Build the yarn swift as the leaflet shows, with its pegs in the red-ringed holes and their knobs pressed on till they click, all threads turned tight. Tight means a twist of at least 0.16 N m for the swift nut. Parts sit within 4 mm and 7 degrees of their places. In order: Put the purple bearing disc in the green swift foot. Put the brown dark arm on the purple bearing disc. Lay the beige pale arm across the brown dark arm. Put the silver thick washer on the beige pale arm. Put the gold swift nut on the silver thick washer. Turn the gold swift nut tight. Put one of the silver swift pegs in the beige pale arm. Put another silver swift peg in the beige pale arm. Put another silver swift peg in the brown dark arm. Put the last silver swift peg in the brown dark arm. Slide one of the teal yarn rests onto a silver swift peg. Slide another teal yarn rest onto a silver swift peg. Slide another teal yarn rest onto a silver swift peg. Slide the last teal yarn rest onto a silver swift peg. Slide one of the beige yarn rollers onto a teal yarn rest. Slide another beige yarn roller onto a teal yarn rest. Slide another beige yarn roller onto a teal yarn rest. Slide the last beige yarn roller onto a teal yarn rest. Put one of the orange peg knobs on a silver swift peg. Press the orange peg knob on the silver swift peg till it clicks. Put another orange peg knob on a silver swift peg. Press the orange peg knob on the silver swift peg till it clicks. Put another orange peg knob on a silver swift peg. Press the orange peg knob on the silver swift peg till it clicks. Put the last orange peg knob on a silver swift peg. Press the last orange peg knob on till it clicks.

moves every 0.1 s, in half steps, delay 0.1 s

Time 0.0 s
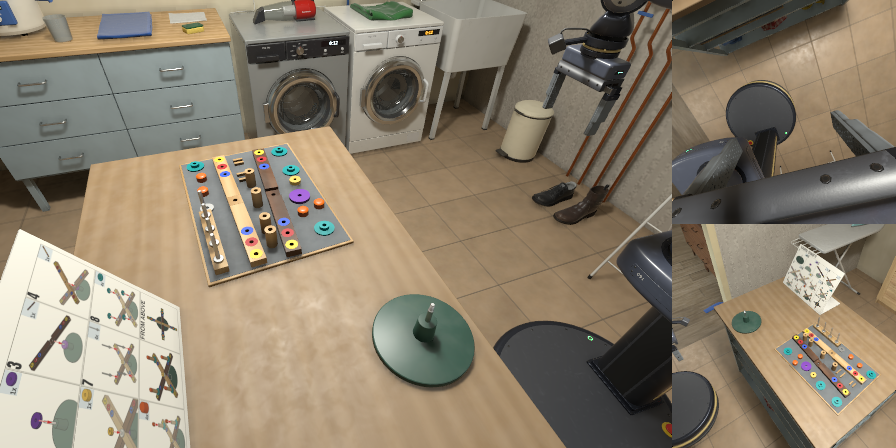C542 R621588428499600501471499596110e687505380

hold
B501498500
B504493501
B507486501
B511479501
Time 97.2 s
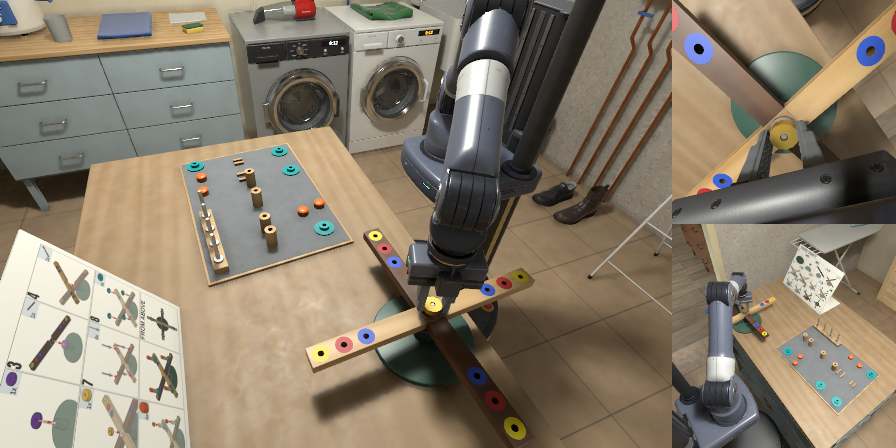C542 R546634342500600500600500494030e565537416

R501492502500500500508
R501496504
hold
R501500504500476500500
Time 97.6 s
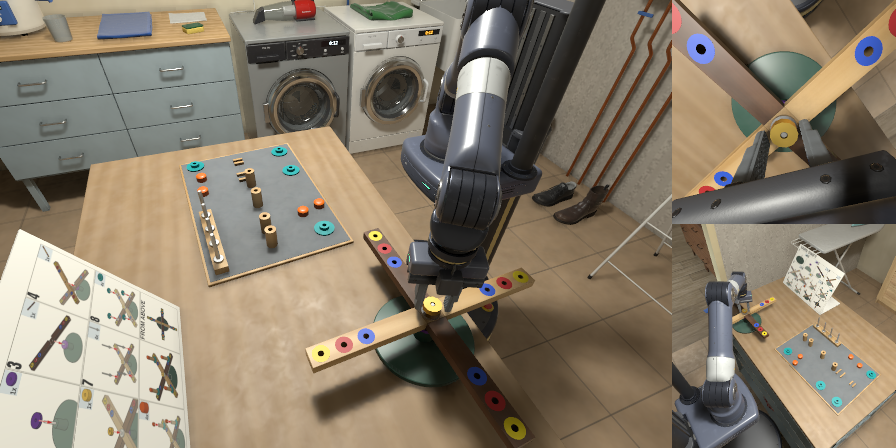C542 R546634342500600500600500494038e565537416

R501498502500432500500
R501498502500404500500
R501500502500396500500
R501500502500394500500
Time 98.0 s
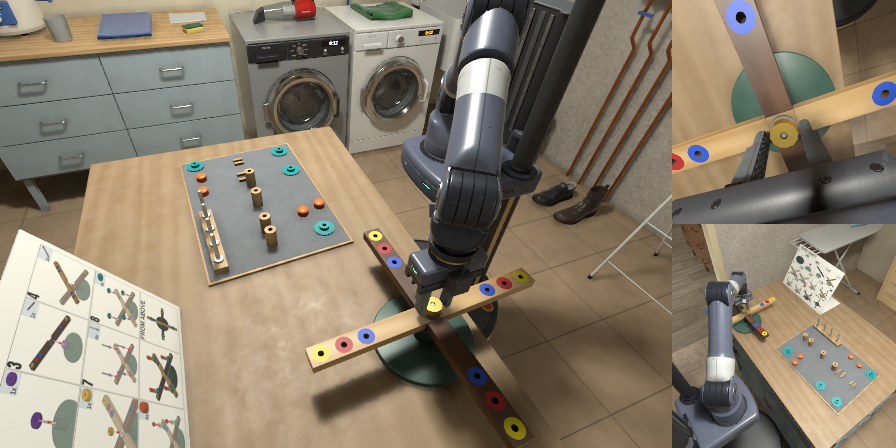C542 R546634342500600500578501563038e565537416

R501498502500394500500
R501498502499396498500
R501498504499394498500
R499498504500392500500
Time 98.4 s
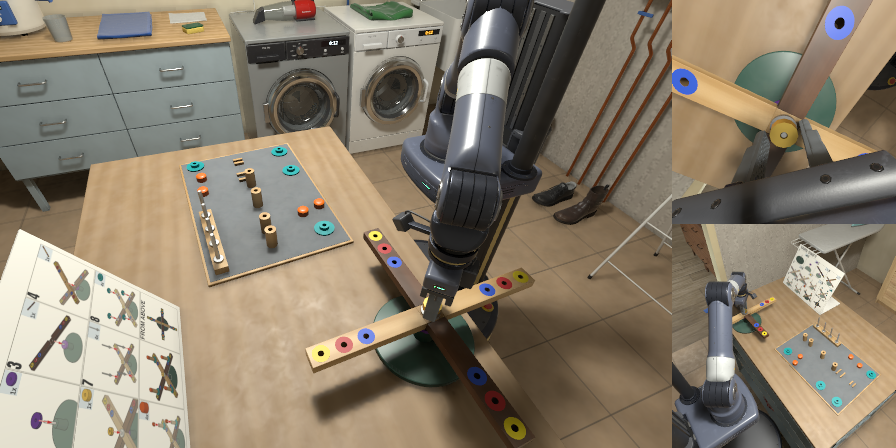C542 R546634342500600500519500598038e565537416

R501498502500394500500
R501498502500394500500
R501498502500396500500
R501498502498394501500
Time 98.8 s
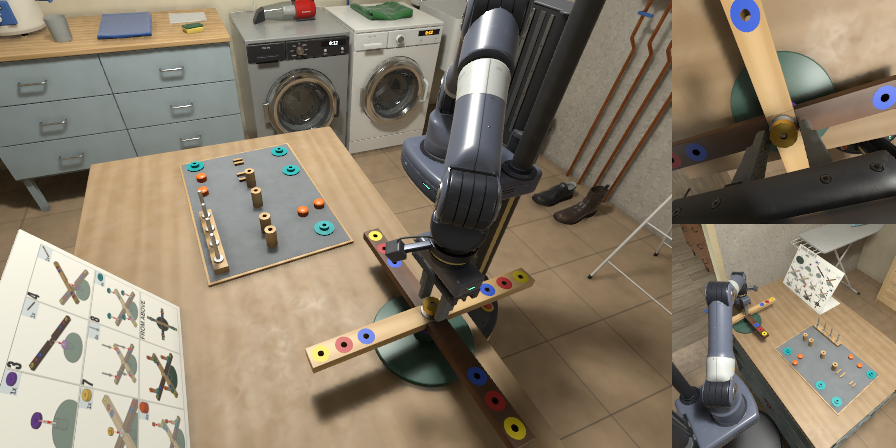C542 R546634342500600500443500582038e565537416

R501498502500396500500
R501498502500394500500
R501500502500394500500
R501498502500392500500
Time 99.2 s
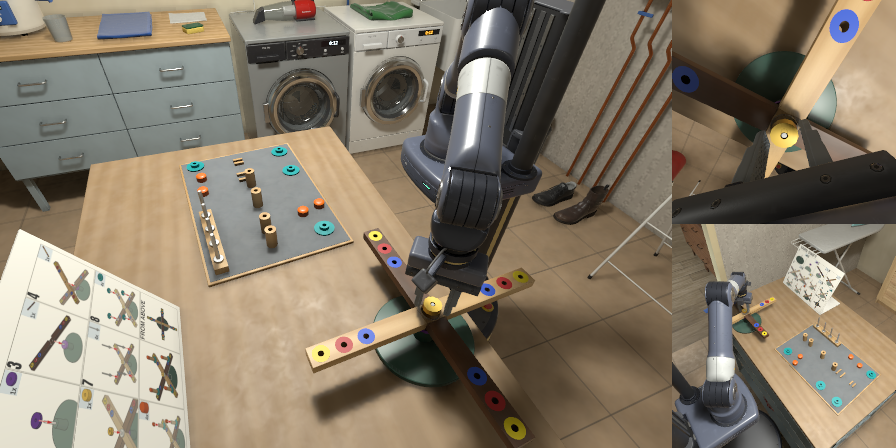C542 R546634342499600499400500506038e565537416

R501498502500394500500
R501498502500394500500
R499498504500394500500
R499498502500392500500
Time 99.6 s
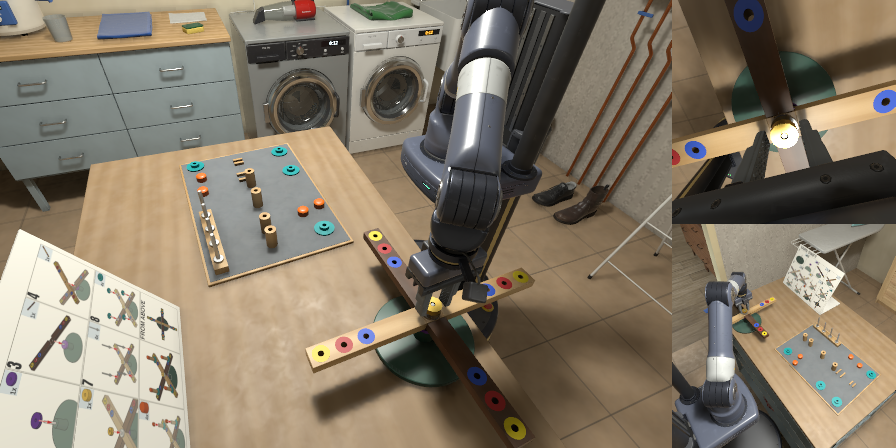C542 R546634342500600499419499441038e565537416

R501498502500392500500
R501498502500396500500
R501498502500396500500
R501498502498392501500
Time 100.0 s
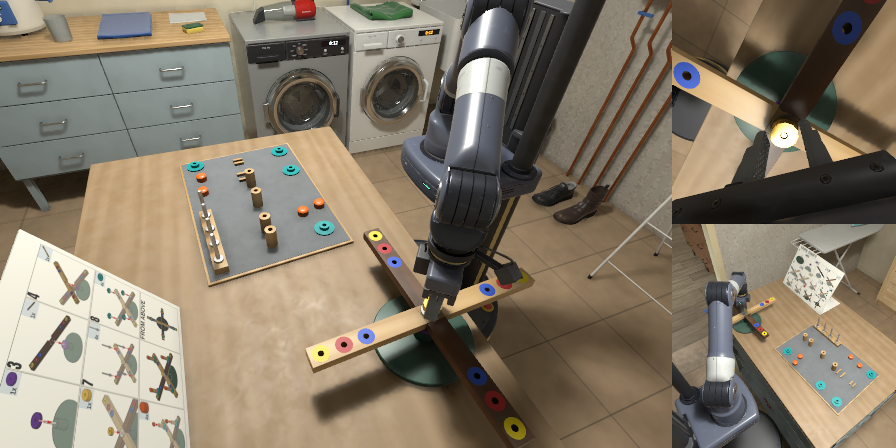C542 R546634342500600500487500401038e565537416

R501498502498394501500
R501498502500396500500
R501500502500394500500
R501500502500408500500
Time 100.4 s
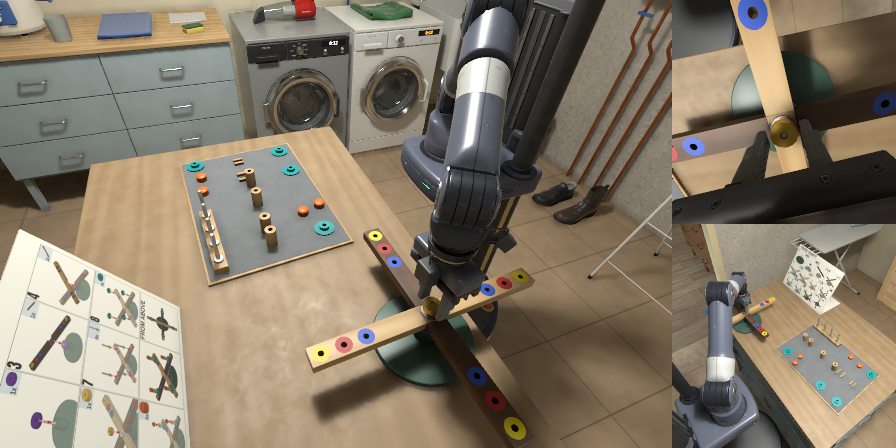C542 R546634342500600499570499428038e565537416

R501500504500438500500
R501500504500466500500
R501498502
hold
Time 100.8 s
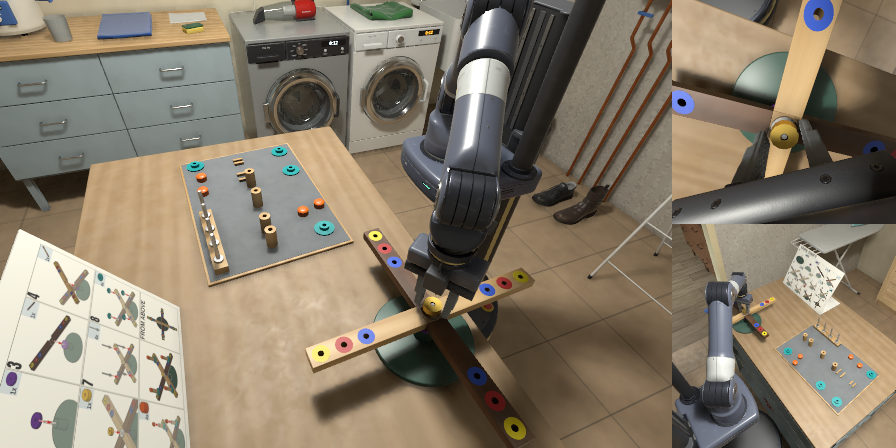C542 R546634342500600499584500445038e565537416

hold
R501498502500500500461
hold
hold
hold
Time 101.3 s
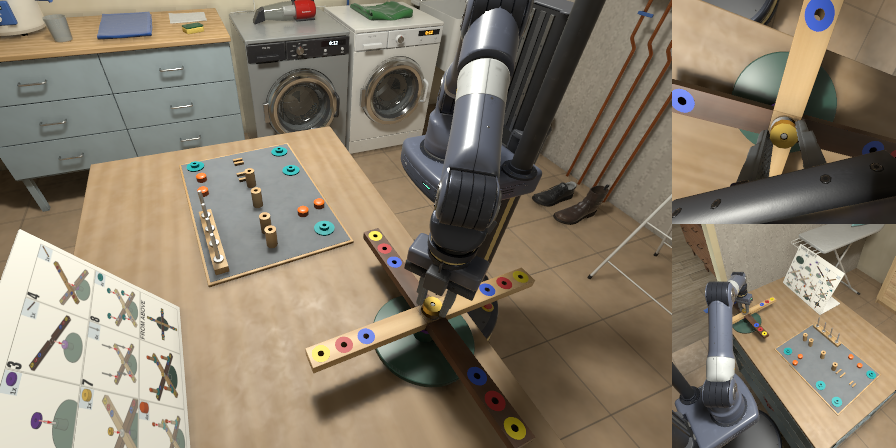C542 R546634342500600500584500445029e565537416

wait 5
R501500502
R501502502
hold
R501504502
hold
hold
R501504502500546500500
R501504502500592500500
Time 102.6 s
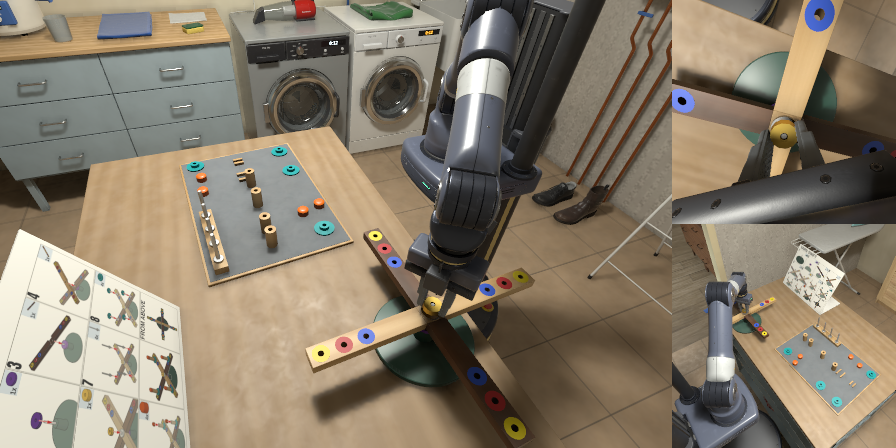C542 R546634342500600500569500427029e565537416

R501504502500608500500
R501504502500608500500
R501504502500612500500
R501502502500612500500
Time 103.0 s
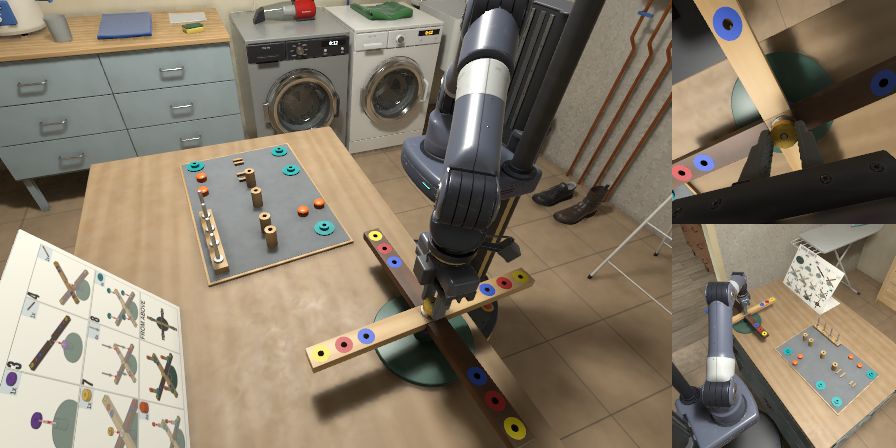C542 R546634342500600499494499400029e565537416

R501502502500608500500
R501502502500610500500
R501502502500610500500
R501502504500610500500
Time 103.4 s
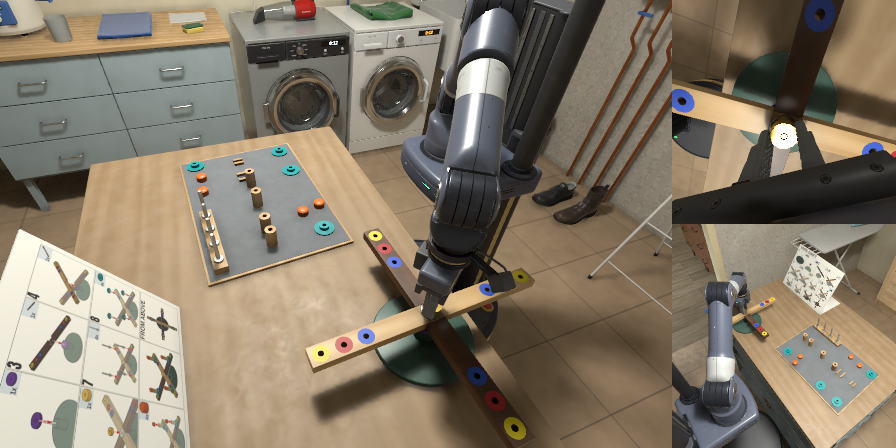C542 R546634342500600499423499436029e565537416

R501502504500610500500
R501502504500610500500
R501502504500610500500
R501502504500610500500
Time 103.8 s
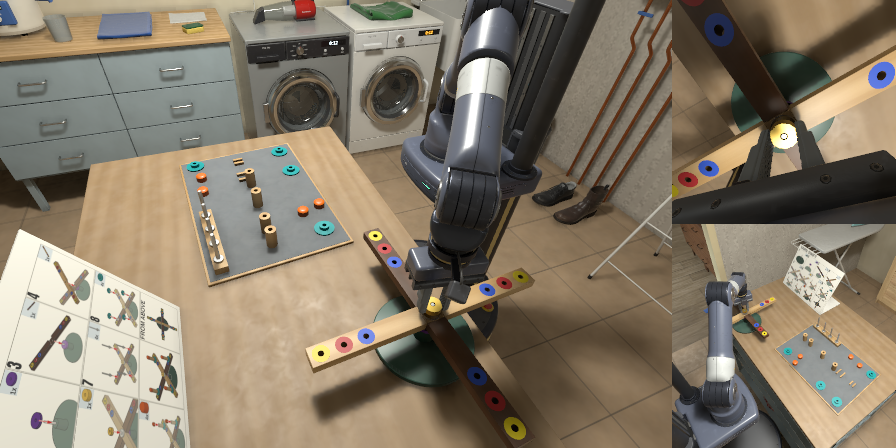C542 R546634342500600499400500503029e565537416

R501502504500610500500
R501502504500610500500
R501502504500610500500
R501502504500610500500
